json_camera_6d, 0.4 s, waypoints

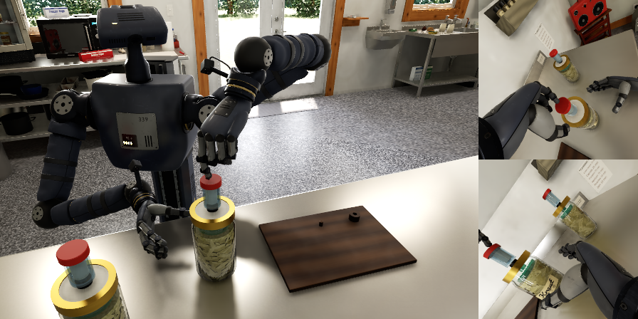R -145 159 718, 93 17 -34, -38 45 -81, 96, tips 15 -12 123, 21 106 124, 4 106 125, -13 107 122, -28 103 103. L -42 12 616, 2 88 48, 57 -40 72, 32, tips 15 -15 124, 15 -79 125, 6 -43 74, -10 -41 65, -21 -40 59. Camera 568, -2 -88 -48
{"right": {"position": [-0.145, 0.159, 0.718], "rotation": [-0.017, -0.875, -0.483, -0.378, 0.453, -0.807], "gripper": 0.096, "thumb": [0.015, -0.012, 0.123], "index": [0.021, 0.106, 0.124], "middle": [0.004, 0.106, 0.125], "ring": [-0.013, 0.107, 0.122], "little": [-0.028, 0.103, 0.103]}, "left": {"position": [-0.042, 0.012, 0.616], "rotation": [-0.825, -0.258, 0.503, 0.565, -0.402, 0.720], "gripper": 0.032, "thumb": [0.015, -0.015, 0.124], "index": [0.015, -0.079, 0.125], "middle": [0.006, -0.043, 0.074], "ring": [-0.010, -0.041, 0.065], "little": [-0.021, -0.040, 0.059]}}

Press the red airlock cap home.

{"right": {"position": [-0.145, 0.159, 0.718], "rotation": [-0.017, -0.875, -0.483, -0.379, 0.453, -0.807], "gripper": 0.096, "thumb": [0.015, -0.012, 0.123], "index": [0.021, 0.106, 0.124], "middle": [0.004, 0.106, 0.125], "ring": [-0.013, 0.107, 0.122], "little": [-0.028, 0.105, 0.102]}, "left": {"position": [-0.034, 0.010, 0.624], "rotation": [-0.825, -0.258, 0.503, 0.565, -0.404, 0.719], "gripper": 0.032, "thumb": [0.015, -0.015, 0.124], "index": [0.015, -0.079, 0.125], "middle": [0.006, -0.043, 0.074], "ring": [-0.010, -0.040, 0.066], "little": [-0.021, -0.039, 0.060]}}
